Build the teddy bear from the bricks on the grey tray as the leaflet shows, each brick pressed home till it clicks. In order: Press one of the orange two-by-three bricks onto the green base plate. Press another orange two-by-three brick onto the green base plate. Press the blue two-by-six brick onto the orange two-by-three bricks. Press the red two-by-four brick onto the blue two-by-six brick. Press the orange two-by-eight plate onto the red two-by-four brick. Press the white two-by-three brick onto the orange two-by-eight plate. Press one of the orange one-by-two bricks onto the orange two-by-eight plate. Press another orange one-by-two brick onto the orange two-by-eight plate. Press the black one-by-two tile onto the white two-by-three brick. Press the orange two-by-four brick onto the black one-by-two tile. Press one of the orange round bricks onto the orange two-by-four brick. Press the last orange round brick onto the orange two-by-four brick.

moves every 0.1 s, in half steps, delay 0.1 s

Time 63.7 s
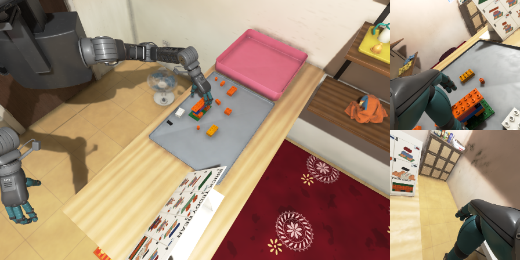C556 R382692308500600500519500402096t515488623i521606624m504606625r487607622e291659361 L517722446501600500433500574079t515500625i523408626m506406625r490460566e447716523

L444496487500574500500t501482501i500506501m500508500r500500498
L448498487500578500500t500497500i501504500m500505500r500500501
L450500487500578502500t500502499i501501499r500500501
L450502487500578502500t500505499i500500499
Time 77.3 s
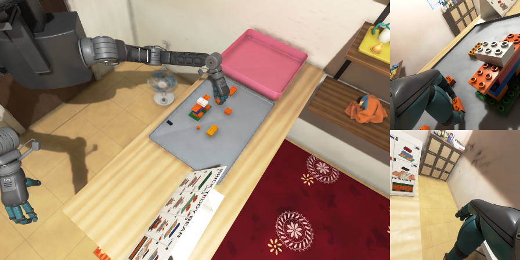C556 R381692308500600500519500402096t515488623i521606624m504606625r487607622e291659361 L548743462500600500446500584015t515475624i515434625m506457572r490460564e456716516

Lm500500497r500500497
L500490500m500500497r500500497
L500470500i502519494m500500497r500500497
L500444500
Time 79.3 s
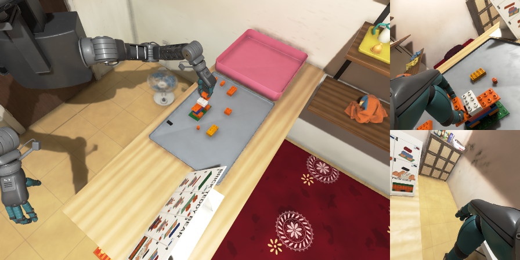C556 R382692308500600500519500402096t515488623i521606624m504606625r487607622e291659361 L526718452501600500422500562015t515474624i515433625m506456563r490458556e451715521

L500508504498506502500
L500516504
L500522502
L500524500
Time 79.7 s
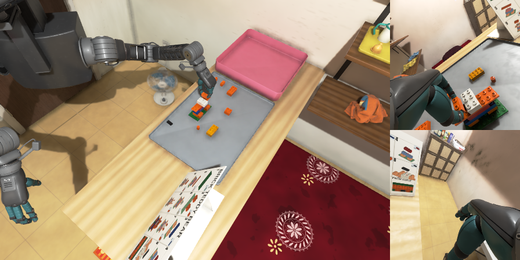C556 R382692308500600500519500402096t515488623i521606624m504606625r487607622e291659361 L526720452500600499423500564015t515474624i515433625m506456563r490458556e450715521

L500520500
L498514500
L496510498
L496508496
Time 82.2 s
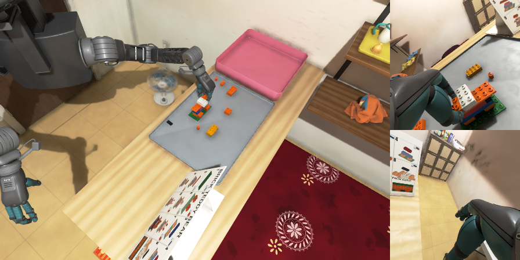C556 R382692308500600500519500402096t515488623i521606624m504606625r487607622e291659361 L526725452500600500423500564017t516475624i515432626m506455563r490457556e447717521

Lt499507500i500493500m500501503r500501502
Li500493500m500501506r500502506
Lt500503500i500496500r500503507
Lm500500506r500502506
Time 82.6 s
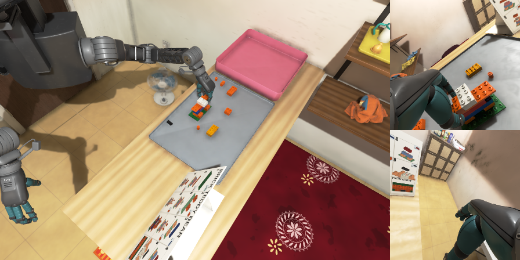C556 R381692308500600500519500402096t515488623i521606624m504606625r487607622e291659361 L526726452500600500423500564027t515481624i515425626m506456567r490459560e447717521

Li500501500m500500505r500501504
Lm500501505
Lm500500502r500500502
Lm500500502
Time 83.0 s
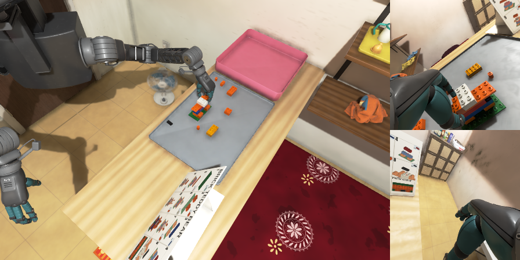C556 R382692308500600500519500402096t515488623i521606624m504606625r487607622e291659361 L526726452500600500423500564026t515481624i515425626m506457573r490460565e447717521

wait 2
L510500518500488500500t500505500i500495500
L525500537500476500500
L539500559500456500500
L548500569500440500500
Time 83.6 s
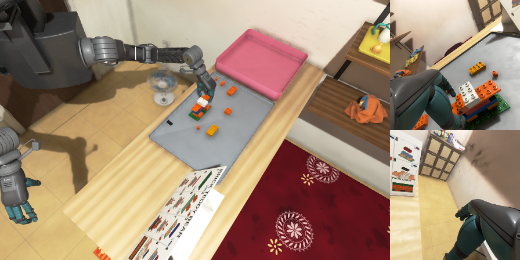C556 R381692308500600500519500402096t515488623i521606624m504606625r487607622e291659361 L528726455500600500419500558031t515485624i515421626m506456574r490460566e446718521

L550500573502426498500
L548500571502422498500e510496498
L546500567502420498500e518494494
L546502567502420500500e526494487
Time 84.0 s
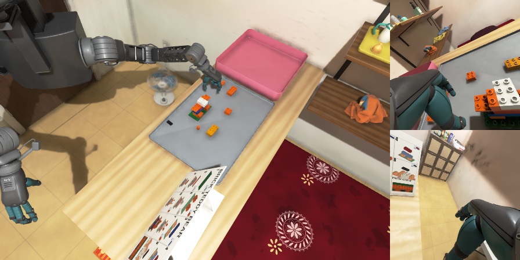C556 R381692308500600500519500402096t515488623i521606624m504606625r487607622e291659361 L538726469500600500401500515033t515486624i515420626m506456574r490460566e447718521

L546502565502420500500e532494481
L546504565502420498500e538490479
L548508569502422498500e541488477
L548514573502424500500e543486475
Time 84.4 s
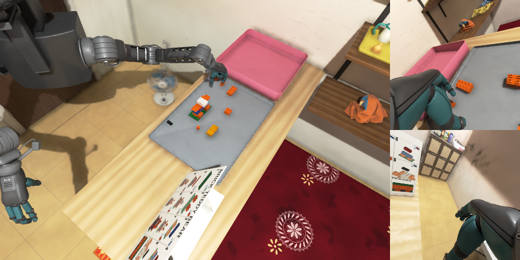C556 R382692308500600500519500402096t515488623i521606624m504606625r487607622e291659361 L547726483500600500408500461033t515486624i515420626m506456574r490460566e453716518

L544522567502436500500e537488477
L535530551502452498500
L521538532502472498500
L508536512502486500500
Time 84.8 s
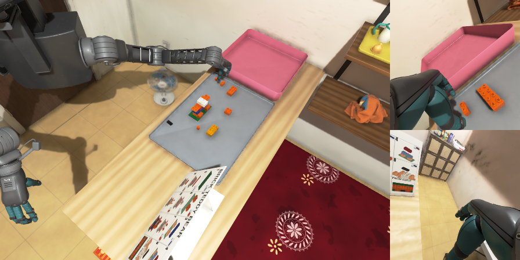C556 R382692308500600500519500402096t515488623i521606624m504606625r487607622e291659361 L555730496500600500434500425033t515486624i515420626m506456574r490460566e460714513

L500526502
L500510500
hold
hold
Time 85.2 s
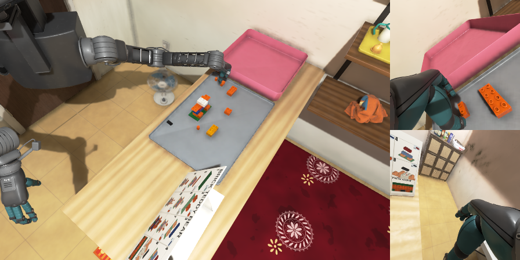C556 R381692308500600500519500402096t515488623i521606624m504606625r487607622e291659361 L556735497500600501439501421033t515486624i515420626m506456574r490460566e460715512

L502524498t500487500i500512500
L502548498
L500546498t500487500i500513500
L498524500t500494500
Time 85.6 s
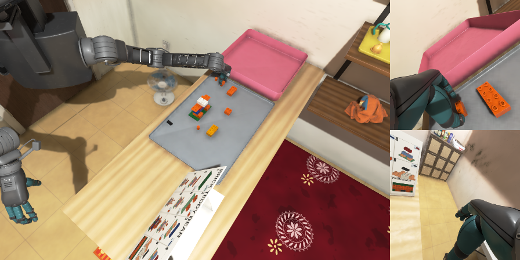C556 R382692308500600500519500402096t515488623i521606624m504606625r487607622e291659361 L557740497500600501438501421020t515477624i515428626m506456574r490460566e459717511

Lt500501500i500504499
Lt501495498i502510497m500500499r500500499
Lt501487496i502516495m500500497r500500497
Lt502481494i503518494
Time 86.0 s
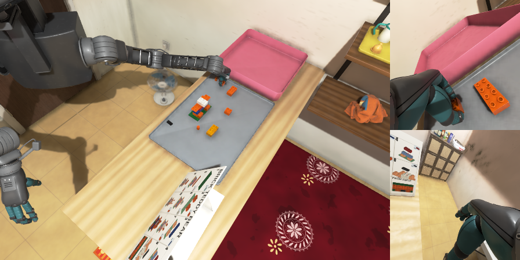C556 R382692308500600500519500402096t515488623i521606624m504606625r487607622e291659361 L557743497500600501438501421016t515475625i515432625m506456574r490460566e458718511

Li502517495m500500497r500500497
Li503518495m500500497r500500497
Lt501482495m500500497
L500490500m500500497r500500497
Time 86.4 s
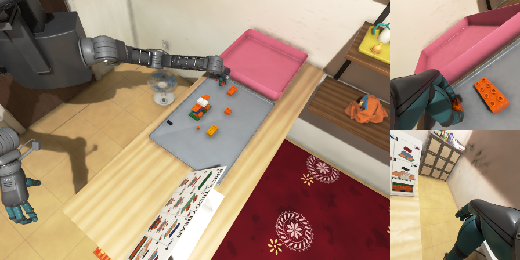C556 R382692308500600500519500402096t515488623i521606624m504606625r487607622e291659361 L557743497500600501438501421015t515474624i515433625m506456570r490460562e458718511

L500470500e506488506
L500444496m500500497r500499497e514480506
L498422494e520476504
L487412478498508500500m500500497r500499498e516480504
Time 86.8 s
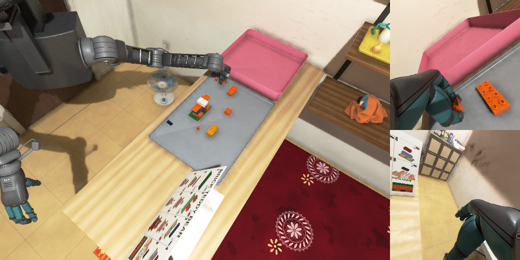C556 R381692308500600500519500402096t515488623i521606624m504606625r487607622e291659361 L556737497500600501439501421015t515474624i515433625m506456567r490460559e460716512

L473414459500524500500
L459430439500544500500m500499498r500499499
L446450425500560502500
L442468419500570502500e472510519
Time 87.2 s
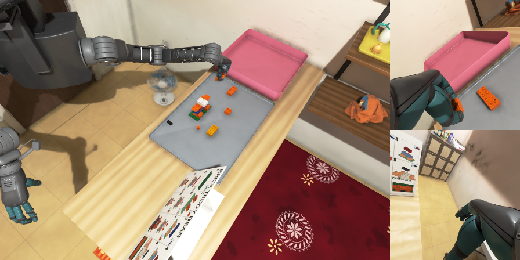C556 R382692308500600500519500402096t515488623i521606624m504606625r487607622e291659361 L552721490501600500427501432015t515474624i515433625m506456564r490459557e461713513

L444478417500574502500t502482495m500500499r500499499e470510519
L446484419500576502500e472510515
L446488421498578502500e474512511
L446492423498578502500e476512509
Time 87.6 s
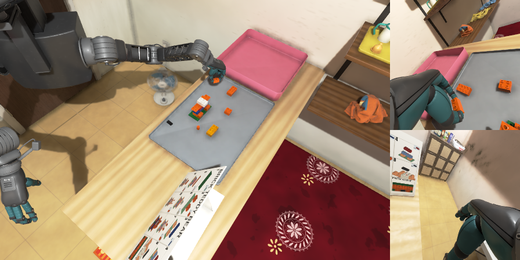C556 R382692308500600500519500402096t515488623i521606624m504606625r487607622e291659361 L540715473501600501403501475015t515474624i515433625m506455563r490457556e456715517

L446494421498578500500e482510506
L444496417498574500500
L444500415498572502500
L446502419498562502500
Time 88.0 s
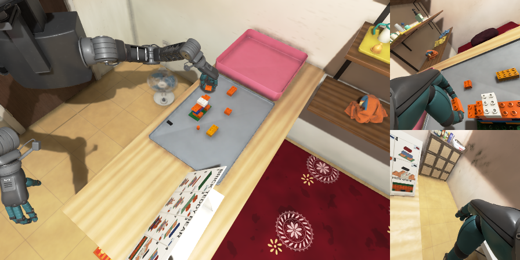C556 R381692308500600500519500402096t515488623i521606624m504606625r487607622e291659361 L529714458501600501404501527015t515474624i515433625m506455563r490457556e452717518

L454506431498548502500
L465512449498532502500
L477520467498520502500
L488520482
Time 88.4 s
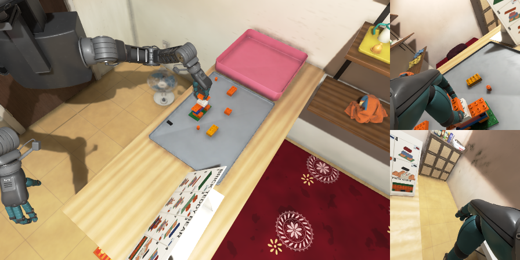C556 R381692308500600500519500402096t515488623i521606624m504606625r487607622e291659361 L520715444501600500419500559015t515474624i515433625m506455563r490457556e453718517

L496514494500502500500
L500504500500500500500
hold
hold
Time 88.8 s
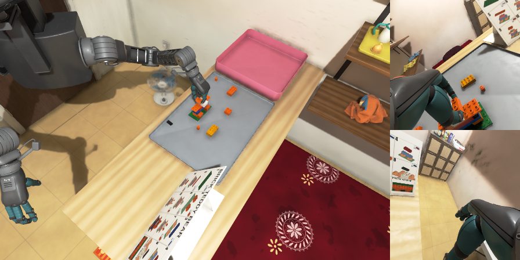C556 R381692308500600500519500402096t515488623i521606624m504606625r487607622e291659361 L518718442501600500422500562015t515474624i515433625m506455563r490457556e452719517

L498504498498500498500
L496510498
L494516498
L496520500
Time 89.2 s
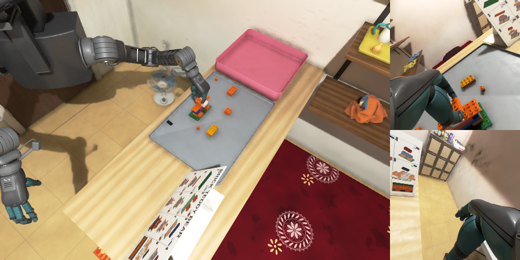C556 R382692308500600500519500402096t515488623i521606624m504606625r487607622e291659361 L518718441501600499422502562015t515474624i515433625m506455563r490457556e451719517

L500522500
L502520500
L502516502
L502510504
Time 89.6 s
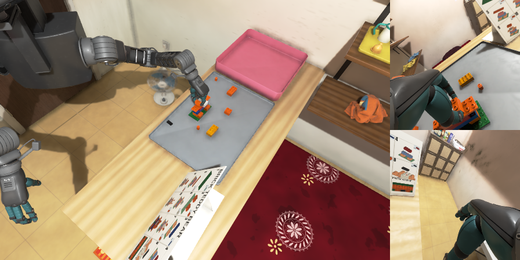C556 R381692308500600500519500402096t515488623i521606624m504606625r487607622e291659361 L518722441501600499422502562015t515474624i515433625m506455563r490457556e448721517

L502508504
L500506502
hold
hold
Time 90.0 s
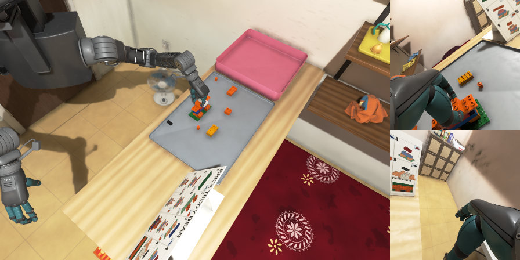C556 R382692308500600500519500402096t515488623i521606624m504606625r487607622e291659361 L518724442501600499422502562015t515474624i515433625m506455563r490457556e447721517

L498508500e496496506
L498514500
L496516502
L496514502502498502500
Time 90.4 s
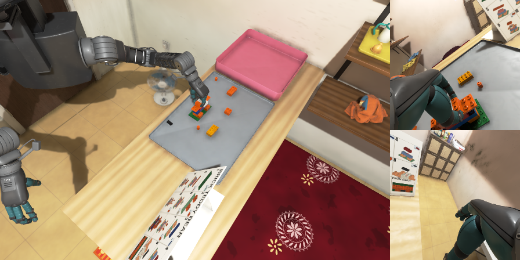C556 R382692308500600500519500402096t515488623i521606624m504606625r487607622e291659361 L518725442502600499422502562015t515474624i515433625m506455563r490457556e446721518

hold
hold
L496508502
L498506502500500500500
L498504502
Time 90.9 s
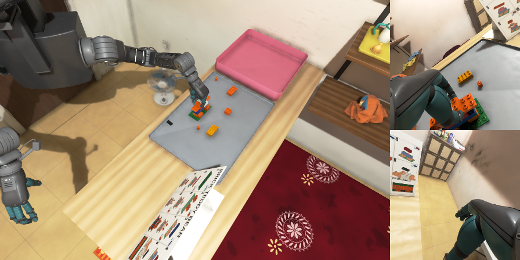C556 R382692308500600500519500402096t515488623i521606624m504606625r487607622e291659361 L518726442501600500421501562015t515474624i515433625m506455563r490457556e446721518

L498502500
hold
L500502500
hold
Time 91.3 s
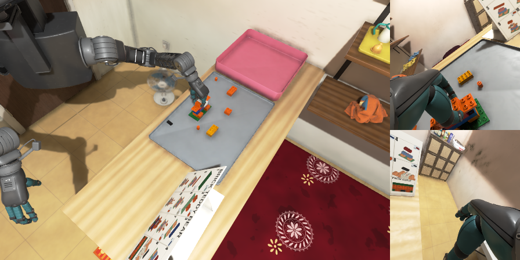C556 R382692308500600500519500402096t515488623i521606624m504606625r487607622e291659361 L518725442502600499421502562015t515474624i515433625m506455563r490457556e447721518

hold
Lt501491498i501509498
Lt500499500i500501500
Lt500502500i500498500
Lt500504500i500496500
Lt500507500i500493500m500501503r500501502
Li500493500m500501507r500501505
Lt500503501i500496500m500501508r500501505
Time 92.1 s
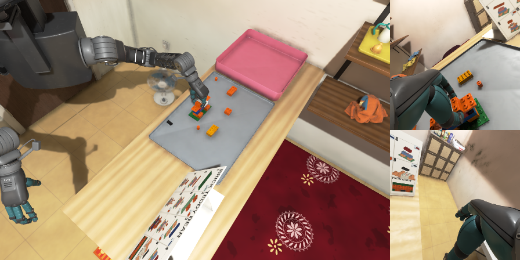C556 R381692308500600500519500402096t515488623i521606624m504606625r487607622e291659361 L518726442501600500421501562022t515478624i515428626m506455563r490457556e447721518

Lm500500506r500501506
Li500501500m500500505r500501505
Lr500501504
hold
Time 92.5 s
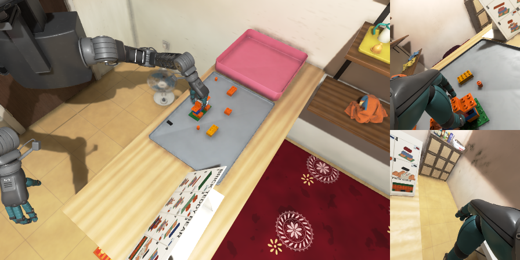C556 R382692308500600500519500402096t515488623i521606624m504606625r487607622e291659361 L518726442501600500421501562026t515481625i515424626m506456572r490459563e447721518

Lr500500501
L500492500r500500501
L500476500
L500464500
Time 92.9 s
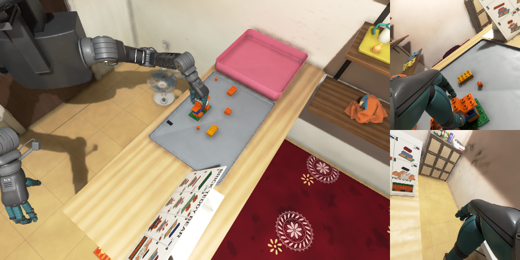C556 R381692308500600500519500402096t515488623i521606624m504606625r487607622e291659361 L518725442501600500421501562026t515481625i515425626m506457574r490460566e447721518

L500460500
L500468500
L500482500
hold
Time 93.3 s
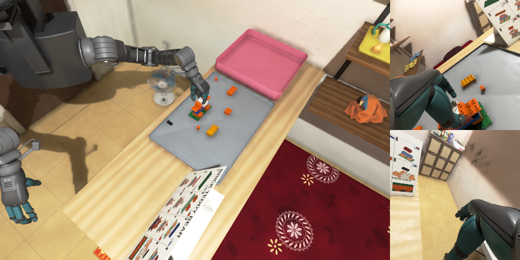C556 R382692308500600500519500402096t515488623i521606624m504606625r487607622e291659361 L518718442501600500421501562026t515481625i515425626m506457574r490460566e450719517

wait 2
Lt500504500i500495501
Lt500513501i499485501
Lt500523500i500476499
Lt500526498i500476497
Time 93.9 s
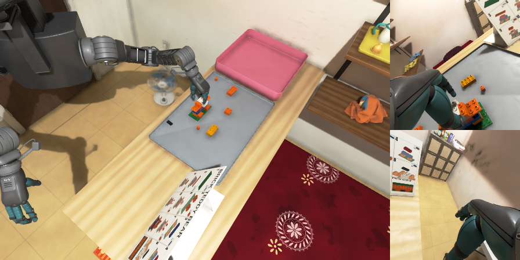C556 R382692308500600500519500402096t515488623i521606624m504606625r487607622e291659361 L518717442501600500421501562033t515486625i515419627m506457574r490460566e451719517

Lt500519497i501484497
hold
hold
hold
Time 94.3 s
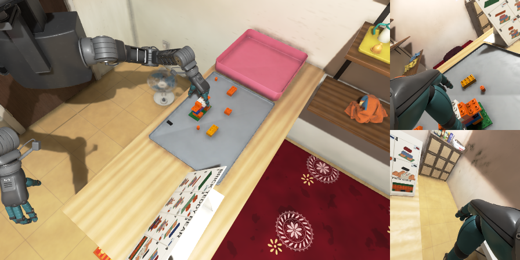C556 R382692308500600500519500402096t515488623i521606624m504606625r487607622e291659361 L518717442501600500421501562071t515511623i515394624m506457574r490460566e451719517

L488502494500508500500t500495501i499510502
L476504489500518500500t500488502i499512502
L464506485500528500500t500486501i500515498
L460508481500536500500t500488498i500512493
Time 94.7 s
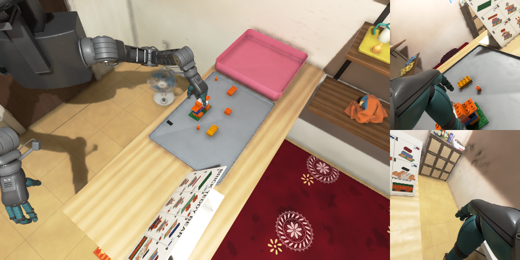C556 R382692308500600500519500402096t515488623i521606624m504606625r487607622e291659361 L515718440502600500426501568059t515504625i515405626m506457574r490460566e450719517

L457510479500546500500t500490492i501513485
L455510479500550500500t500489485i501511485
L458508481500552502500t501490485i502510490
L460508481500552502500t501489489i501510496
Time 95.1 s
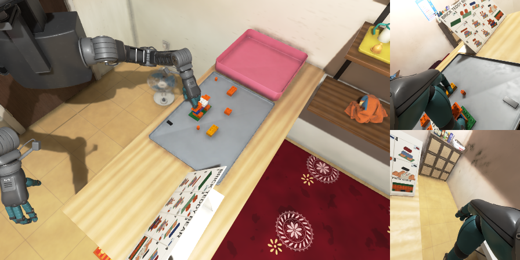C556 R382692308500600500519500402096t515488623i521606624m504606625r487607622e291659361 L506720436502600499451501587034t515488614i516422609m506457574r490460566e448720518

L464508481500552502500t502488495i501507499
L464508483500552500500i500505500
L464510483500552500500t500497499i500503500
L464512483500552502500
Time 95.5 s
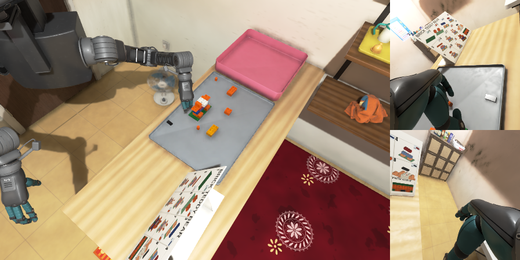C556 R382692308500600500519500402096t515488623i521606624m504606625r487607622e291659361 L498721433501600499485501599018t517476606i517431608m506457574r490460566e449720518

L464512483500552502500
L464512483500552500500t500497500e520488496
L464514483500552500500t500498500i500503499r500500499
L464518483502552500500t501497500i500501500r500501500
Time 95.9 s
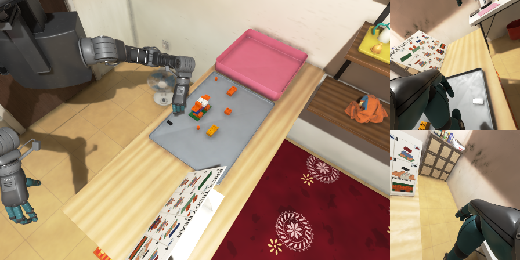C556 R382692308500600500519500402096t515488623i521606624m504606625r487607622e291659361 L491724429501600499522500598016t516475606i517432608m506457574r490460566e452718516

L464524483500552502500t501498499i501504499r500500499
L464534483500552502500t501499500i500499500r500500501
L472540487500546502500
L480544490502538500500
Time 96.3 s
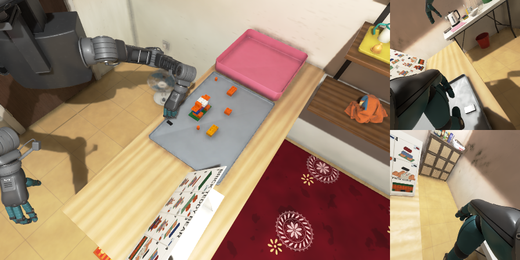C556 R381692308500600500519500402096t515488623i521606624m504606625r487607622e291659361 L483731426500600500558500581013t518473606i518434607m506457574r490460566e457717514

L490542496500524500500
L496536498500512500500
L500530500
L500524500
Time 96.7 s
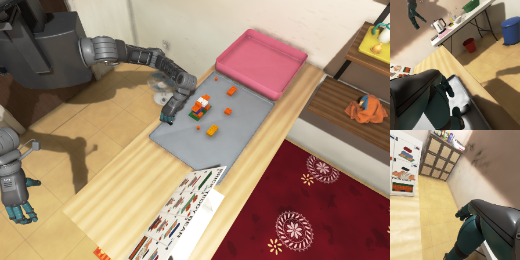C556 R381692308500600500519500402096t515488623i521606624m504606625r487607622e291659361 L482737425500600500567500574014t518473606i517433607m506457574r490460566e457717513

L500514500
L500506500
hold
hold
hold
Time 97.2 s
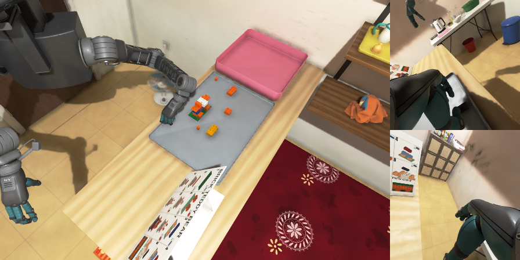C556 R382692308500600500519500402096t515488623i521606624m504606625r487607622e291659361 L482740425500600500567500574014t518473606i517433607m506457574r490460566e456717514

L500510500
L502520502
L500530502
L500534500
L500534500
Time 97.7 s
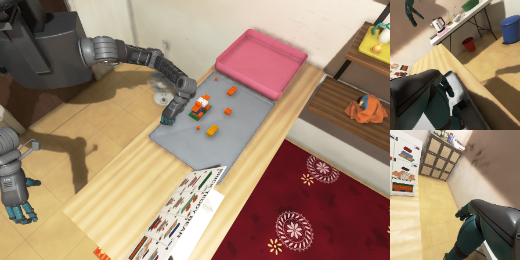C556 R382692308500600500519500402096t515488623i521606624m504606625r487607622e291659361 L482743425500600500567500574014t518473606i517433607m506457574r490460566e455718514

L500528500e496498506
L500516500
hold
Li500500501
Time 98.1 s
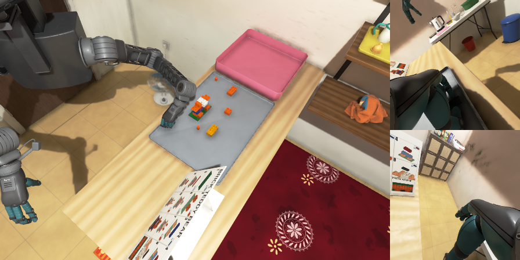C556 R381692308500600500519500402096t515488623i521606624m504606625r487607622e291659361 L482749425500600500567500574014t518473606i517433607m506457574r490460566e454718515

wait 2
Lt500495501i500504501
Lt500495500
Lt500496500i500505500
Lt500498500i501505500
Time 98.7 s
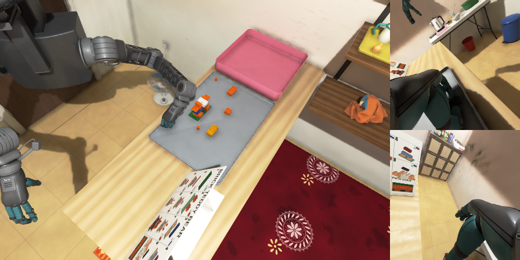C556 R381692308500600500519500402096t515488623i521606624m504606625r487607622e291659361 L482749425500600500567500574010t518470607i517435608m506457574r490460566e454718515

Li501505500
Lt500503500i501505500
Lt500504500i500505500
Lt500500499i500501499r500500499
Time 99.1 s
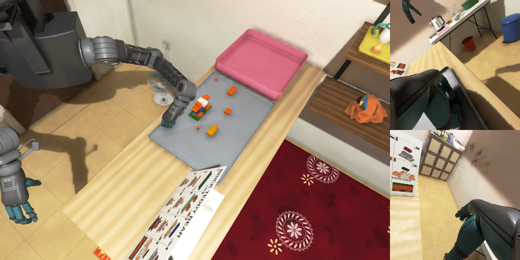C556 R382692308500600500519500402096t515488623i521606624m504606625r487607622e291659361 L482749425500600500567500574006t518468606i518439608m506457574r490460566e454718515

Lt500495498i500502498m500500497r500500497
hold
Lm500500497r500500497
Li500503500m500500497r500500497
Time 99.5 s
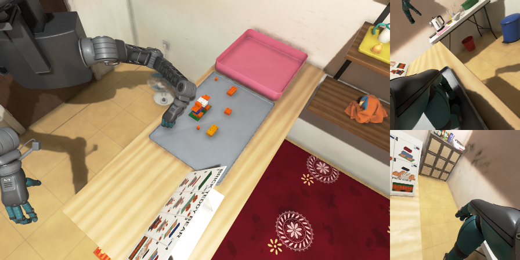C556 R382692308500600500519500402096t515488623i521606624m504606625r487607622e291659361 L482749425500600500567500574005t518468605i518441607m507456571r490460564e454718515

Lm500500497r500500497
Lm500500497r500500497
Lm500500497r500500497
hold
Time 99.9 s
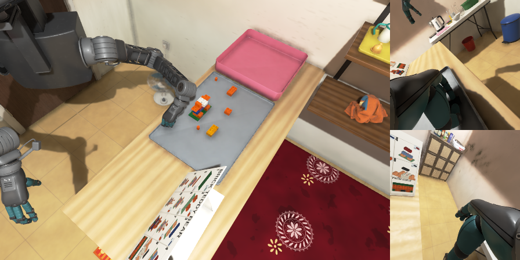C556 R382692308500600500519500402096t515488623i521606624m504606625r487607622e291659361 L482749425500600500567500574004t518467606i518440607m507456568r490460560e454718515

L500498500t500498499m500499498r500499498
L500492498
L500484498i501504498m500499499r500498499
L500476500t500497499i501506497m500500499
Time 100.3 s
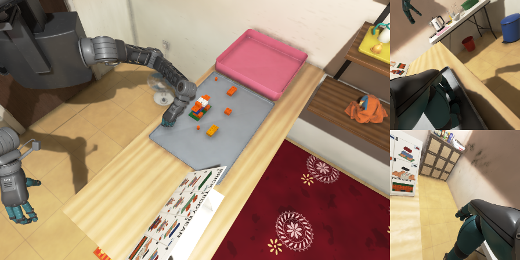C556 R381692308500600500519500402096t515488623i521606624m504606625r487607622e291659361 L482748425500600500567500574004t518467606i518440608m507456565r490459558e455718515

L500470500
L500468500
L500478500
L500490500
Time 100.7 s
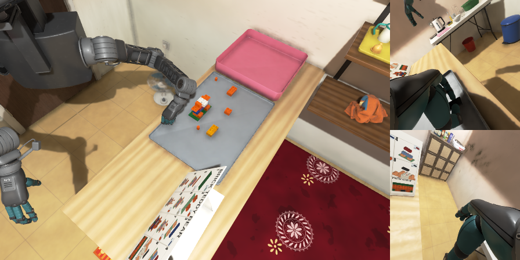C556 R381692308500600500519500402096t515488623i521606624m504606625r487607622e291659361 L482743425500600500567500574004t518467607i518441608m507456564r490458557e456717514

hold
hold
L502482500
L506460502500498500500
